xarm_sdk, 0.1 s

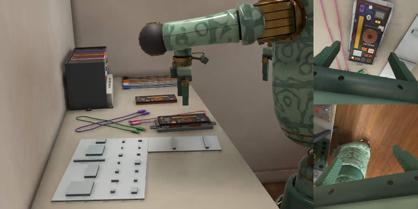R 379 -255 890, -1 0 -100, 0 -100 0, 110. L 471 182 871, 1 0 -100, -82 57 -1, 104. Base. Camera -504 1121 1285, 73 -61 -31, -65 -76 -3
right.set_servo_cartesian([379.5, -254.7, 889.9, 179.9, 0.7, 0.0])
right.set_gripper_position(850)
left.set_servo_cartesian([471.2, 181.8, 871.4, -179.4, 0.2, -124.8])
left.set_gripper_position(800)
base.move(0.0, 0.0, 0.0)

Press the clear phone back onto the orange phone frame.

right.set_servo_cartesian([379.2, -254.6, 889.9, 179.9, 0.7, 0.0])
left.set_servo_cartesian([470.9, 182.2, 901.7, -180.0, 0.3, -124.8])
left.set_gripper_position(850)
